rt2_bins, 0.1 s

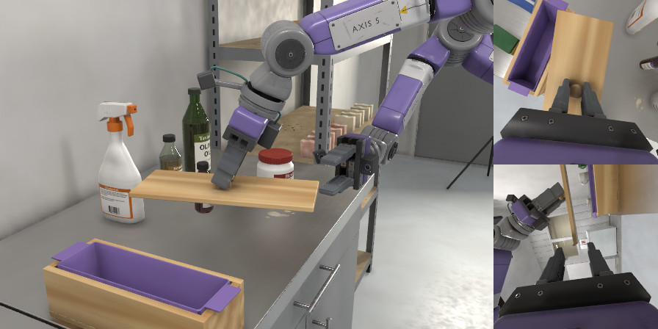R 453 246 182, 14 99 0, 0 0 -100, 44. L 584 386 207, 41 11 -91, 25 -97 0, 25. Camera 215 1027 481, 43 -84 -33, -89 -46 0

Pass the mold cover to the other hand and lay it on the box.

0 128 129 128 128 128 128 135 128 128 128 128 128 128 254
